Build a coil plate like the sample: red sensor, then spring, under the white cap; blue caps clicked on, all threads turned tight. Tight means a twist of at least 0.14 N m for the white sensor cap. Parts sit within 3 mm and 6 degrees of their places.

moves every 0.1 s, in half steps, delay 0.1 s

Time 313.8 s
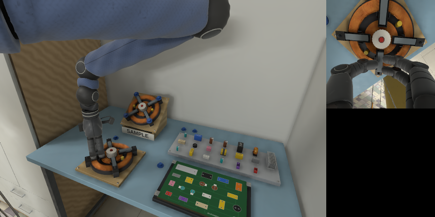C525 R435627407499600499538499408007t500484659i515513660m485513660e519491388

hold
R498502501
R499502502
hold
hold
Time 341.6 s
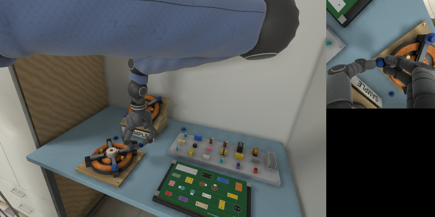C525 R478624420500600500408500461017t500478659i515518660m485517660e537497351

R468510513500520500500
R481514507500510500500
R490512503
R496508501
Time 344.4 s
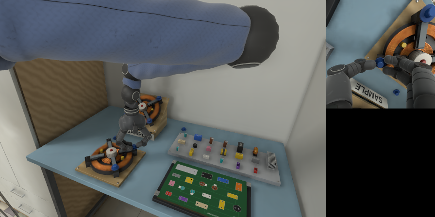C525 R472631423499600501403500476015t500478657i515517659m485515659e535503356

Rt500503501i500498501m500500501
R494520500
R494512500e519502436
R494502500
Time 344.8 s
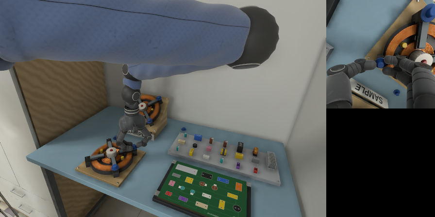C525 R472631423499600501403500477015t500478657i515517658m485515658e535503356

R494500500
R494498500
hold
hold
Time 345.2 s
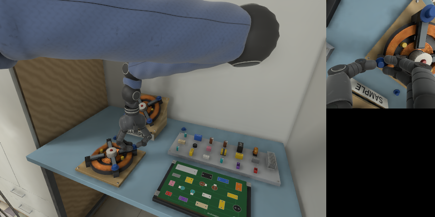C525 R472630423499600501403500476015t500479658i515517660m485515660e535502357

Rt500502499i500498499m500499499
Rt500501500i500499500
Rt500499500i500501500m500501500
Rt500498500i500503500m500503500
Rt500496500i500504500m500504500
Rt500495500i500505500m500506500
Rt500490502i500508500m500512500
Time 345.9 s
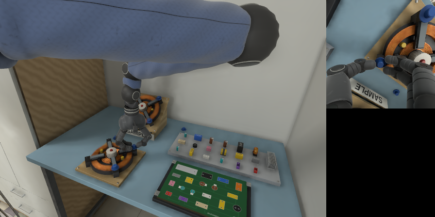C525 R471630423499600501403499476020t500476658i515520660m485518660e534502357

R496500501t500495500i500507500m500509500
hold
hold
Rt500501500
hold
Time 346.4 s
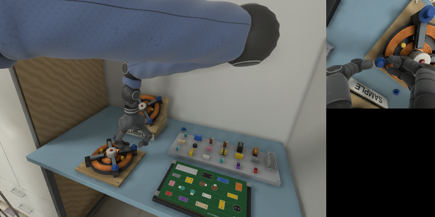C525 R471630423499600501403499476034t500471658i515527660m485527660e535502357

R496500501
R496494501
R496486501
R496478501
R496474501
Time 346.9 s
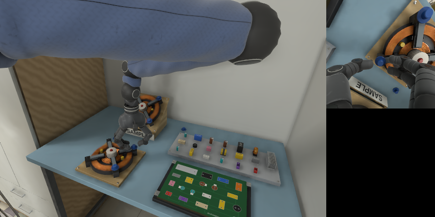C525 R471628423499600501403500476034t500471659i515527660m485527660e535501357

R496480499
R496488501
R496494501
hold
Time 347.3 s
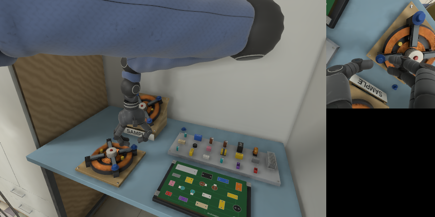C525 R471624423499600501403499476034t500471659i515527660m485527660e535498356

hold
hold
R507500510t500497500i500503500m500503500
R524500518
R550500529500502500500e523496421
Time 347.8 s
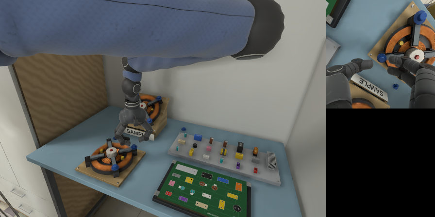C525 R473623424499600501403499476037t500470659i515529660m485529660e535498356

R573498538500504500500e523490421
R588498539500504500500
R594498540499504498500
R596496544499504498500
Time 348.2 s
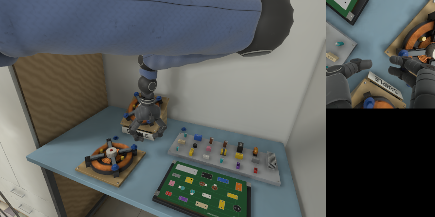C525 R490623431499600501402499479040t500468659i515530660m485530660e536496352

R591500549499504498500
R585502559499504498500e510504470
R580502569499504498500
R569502580499504498500
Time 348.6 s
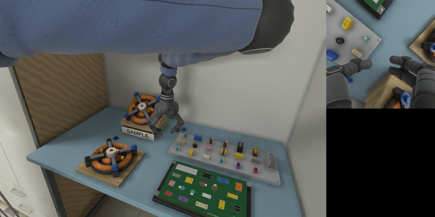C525 R510623443499600500402499481040t500468659i515530660m485530660e536495353

R560504587501504498500e493510521
R549508592501504498500e486512533
R544510598501504498500e481520543
R540518597501504498500e477528552
